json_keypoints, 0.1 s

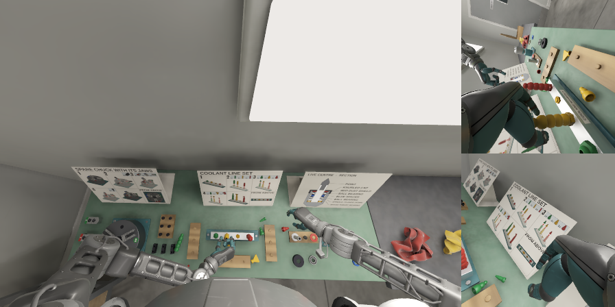R 189 -290 1024, -10 18 -98, 89 46 0, 19, tips 15 24 124, 15 70 125, 7 44 74, -10 40 66. L 98 22 944, 66 0 -75, 0 100 0, 20, tips 15 -22 124, 15 -71 125, 7 -43 74, -10 -40 66. Base. Head 0 69. Camera 216 0 1817, 36 0 -93, 0 -100 0
{"right": {"points": [201.0, -312.5, 1141.8, 172.0, -299.4, 1024.5, 206.0, -281.5, 1024.3], "thumb": [15.1, 23.5, 123.9], "index": [15.4, 70.4, 125.0], "middle": [6.7, 43.6, 73.9], "ring": [-9.9, 40.5, 65.5]}, "left": {"points": [18.1, 21.1, 1034.3, 97.5, 41.5, 944.4, 97.6, 1.6, 944.3], "thumb": [15.2, -22.3, 124.4], "index": [14.8, -71.5, 125.1], "middle": [6.6, -42.9, 74.1], "ring": [-9.9, -40.4, 66.1]}, "base": [0.0, 0.0, 0.000], "head": [-0.001, 1.199]}

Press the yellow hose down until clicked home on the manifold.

{"right": {"points": [200.8, -312.3, 1142.1, 171.6, -299.3, 1024.9, 206.0, -281.3, 1024.7], "thumb": [15.3, 22.7, 124.0], "index": [15.3, 70.2, 125.0], "middle": [6.6, 43.8, 73.8], "ring": [-9.9, 40.6, 64.9]}, "left": {"points": [42.9, 22.1, 1057.6, 98.2, 42.6, 951.2, 98.3, 2.4, 951.0], "thumb": [15.3, -22.0, 124.5], "index": [14.7, -71.1, 125.1], "middle": [6.6, -43.1, 74.3], "ring": [-10.0, -40.4, 66.2]}, "base": [0.0, 0.2, -0.001], "head": [-0.004, 1.197]}
